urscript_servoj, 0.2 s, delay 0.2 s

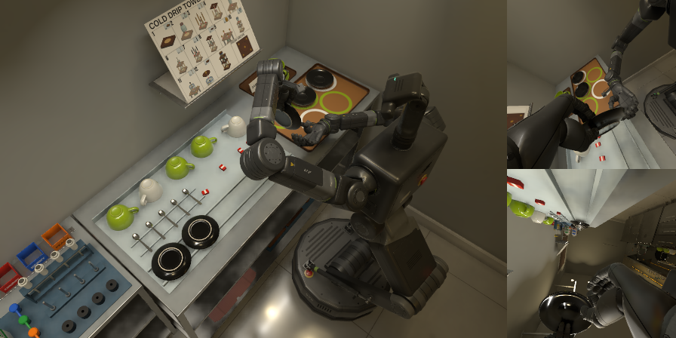R joints 42 34 -63 112 -18 28 -78, 380 75 219, 28 60 74, -41 78 -47, 31, tips 15 24 125, 21 70 126, 4 70 125, -12 71 122, -27 72 109. L joints -36 138 66 97 140 -71 -28, 414 131 355, -3 13 -99, -22 97 14, 1, tips 15 -41 123, 23 -56 124, 7 -56 124, -11 -43 56, -22 -41 51. Torso joints 246. Base. Camera -204 837 1284, 43 -39 -81, -67 -74 0
servoj([0.7278, 0.5950, -1.0965, 1.9566, -0.3068, 0.4910, -1.3689]) # right
rq_move(172) # right
set_thumb([0.015, 0.024, 0.125]) # right
set_index([0.021, 0.070, 0.126]) # right
set_middle([0.004, 0.070, 0.125]) # right
set_ring([-0.012, 0.071, 0.122]) # right
set_little([-0.027, 0.072, 0.109]) # right
servoj([-0.6247, 2.4122, 1.1543, 1.7004, 2.4401, -1.2434, -0.4923]) # left
rq_move(253) # left
set_thumb([0.015, -0.041, 0.123]) # left
set_index([0.023, -0.056, 0.124]) # left
set_middle([0.007, -0.056, 0.124]) # left
set_ring([-0.011, -0.043, 0.056]) # left
set_little([-0.022, -0.041, 0.051]) # left
set_torso([0.246])
set_base([0.000, 0.000, 0.0000])

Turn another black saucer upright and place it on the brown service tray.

servoj([0.7140, 0.5713, -1.0922, 1.9538, -0.3062, 0.4910, -1.3821]) # right
rq_move(173) # right
set_index([0.021, 0.069, 0.125]) # right
set_little([-0.027, 0.071, 0.109]) # right
servoj([-0.6428, 2.4173, 1.1916, 1.6929, 2.4337, -1.2443, -0.4669]) # left
rq_move(255) # left
set_thumb([0.014, -0.060, 0.115]) # left
set_index([0.021, -0.044, 0.120]) # left
set_middle([0.006, -0.045, 0.118]) # left
